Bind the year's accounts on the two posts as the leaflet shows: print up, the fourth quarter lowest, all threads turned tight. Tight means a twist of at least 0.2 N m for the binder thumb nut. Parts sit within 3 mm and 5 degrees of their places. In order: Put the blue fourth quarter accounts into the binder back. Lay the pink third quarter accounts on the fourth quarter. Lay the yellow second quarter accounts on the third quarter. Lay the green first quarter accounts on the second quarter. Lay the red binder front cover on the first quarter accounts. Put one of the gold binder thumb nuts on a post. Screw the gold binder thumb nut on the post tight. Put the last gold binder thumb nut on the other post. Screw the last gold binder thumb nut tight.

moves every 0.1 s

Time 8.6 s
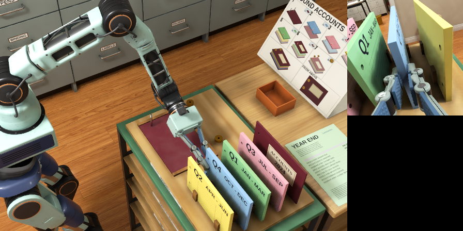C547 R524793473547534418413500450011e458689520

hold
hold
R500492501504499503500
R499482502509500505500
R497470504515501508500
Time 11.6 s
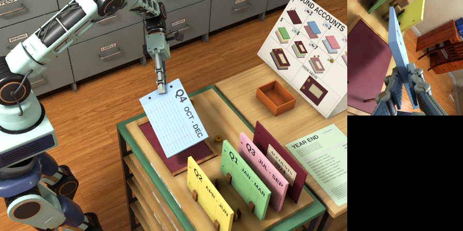C547 R488773532510542410480412457011e448686538

R499535506476493508500e492562552
R499533506477493508500e487564547
R500529506480494507500e484560538
R500524505484495506500e484550527
R499516503488496504500e488537517
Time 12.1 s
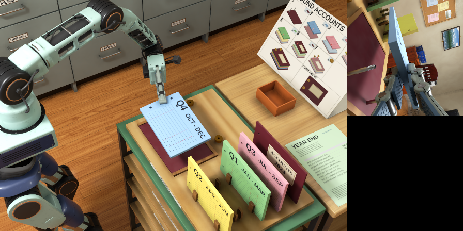C547 R488790536516505401497400494011e442719561

R499510501492498503500e491522511
Re496512505
hold
hold
hold
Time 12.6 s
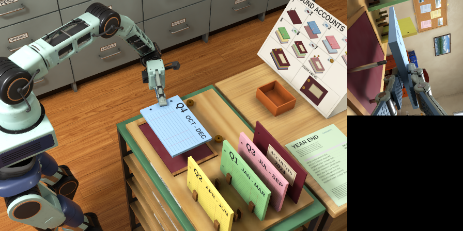C547 R488793536518500402500400500011e440724563

R500500500498499499500
R500502500
R499504500498500499500
R499505500e496507504
R500505500498500499500e494507505
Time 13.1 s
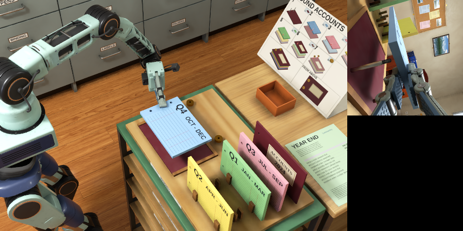C547 R488795536518498402499400502011e439727564

R500505500e495506504
R500505500499500499500e496505504
R500505500e496504504
R500505501e496506505
R500506500e496506505
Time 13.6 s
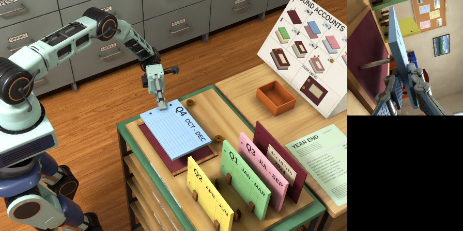C547 R487798536518498402498400502011e437730566

R501505501500500500500e495506503
R501505501e496504501
R500505500500500500500e498503500
R500505499500500500500
R500505500500500500500
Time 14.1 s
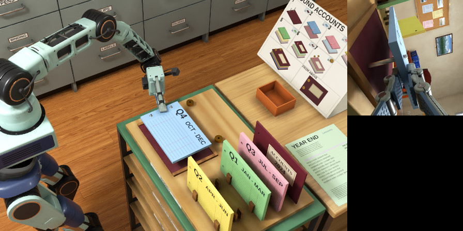C547 R488801536518500402499400499011e436732566

R500505500500500500500
R500505500500500500500
R500505500500500500500
R500505500500500501500
R500505500
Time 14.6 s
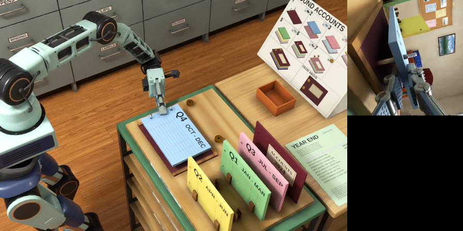C547 R488804536518502402501400498011e436734566

R500504500500500500500
hold
hold
hold
R500500500500500500510
R500500500500500500505
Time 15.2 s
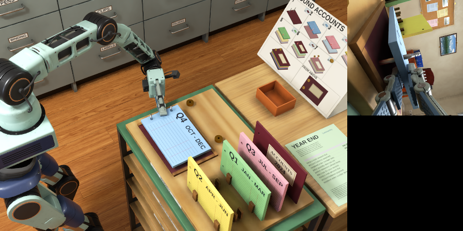C547 R488805536518503402501400497011e436734566

hold
hold
R498500501
R496500505
R495501508
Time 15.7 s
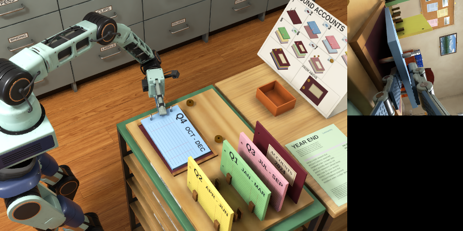C547 R487805537518503402501400497016e436735566

R495501509
R495501509
R495501509
R494501509
R493500511
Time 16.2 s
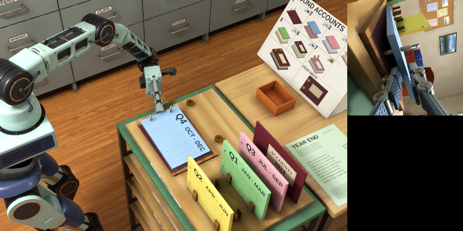C547 R484806542518503402501400497016e434737567

R493500511
R495500509
R497500505
hold
R500500501
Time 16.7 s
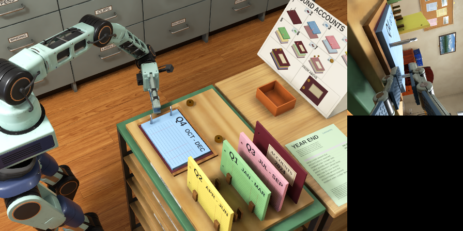C547 R482806546518503402501400497016e432739568

hold
hold
R500492500502500497524
R500483500504500494500
R500471500506500490500
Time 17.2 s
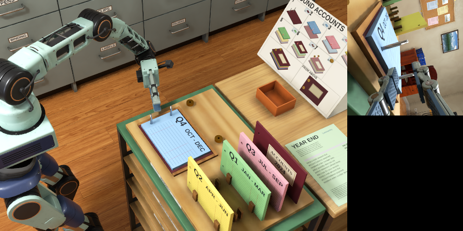C547 R482801546518506402495400493033e432733569

R501464499507500487500
R505462497509501485500
R509467493509501484500
R517477487509501484500
R525484482509501484500
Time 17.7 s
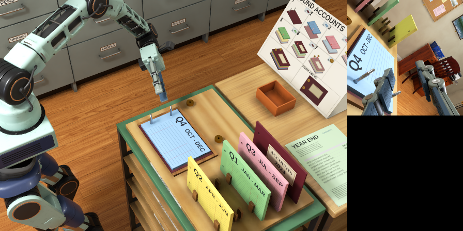C547 R488784542521516404467408477040e432709567

R530491478509501484500e506481491
R534495476509500484500
R535498476509500484500
R537498474509500484500
R536498475509500484500
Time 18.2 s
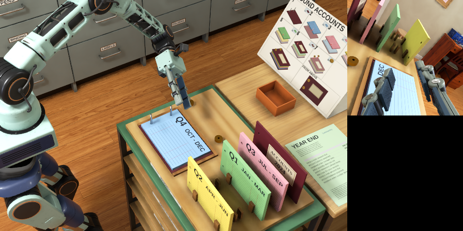C547 R506782528526525407441427464040e437701561

R534497476509500484500
R535498475509500484500
R534500476509499484500
R532502478509499484500
R531503479510500484500
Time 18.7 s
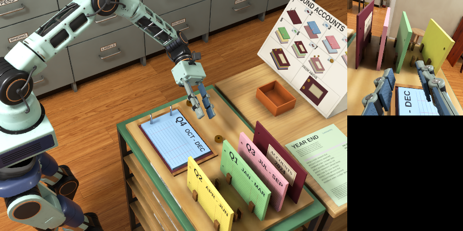C547 R524782515534531411423455455040e442698555

R530505479510500484500
R529507480509499483500
R527510481509499483500
R525510483509500485500
R522509485508500486500
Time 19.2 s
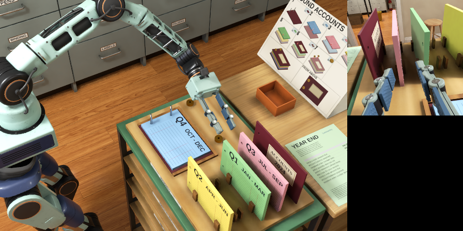C547 R539786505543534416414488451040e447701550

R518508488507499489500
R512506492505499492500
R507503494503500495500
R503501498
hold
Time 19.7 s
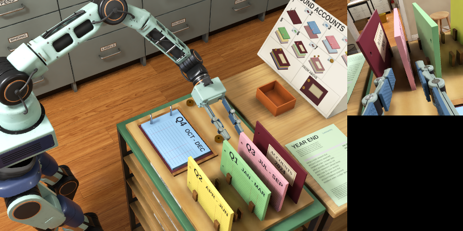C547 R544788501547535419413500450040e449703549

hold
R503502494e500504502
R506504488e503506499
R509506483e507507494
R510507481500499500488e509507492
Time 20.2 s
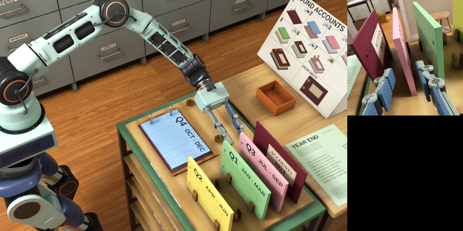C547 R547790496547535419413500450039e450705548

R510508481
R509506484
R507505488500500500500
R505504492
R502502496
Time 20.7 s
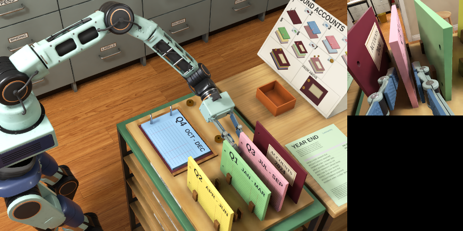C547 R551793489547534419414500449028e454708544

R501500499
hold
R500500500500500500472
R500500500
hold
hold
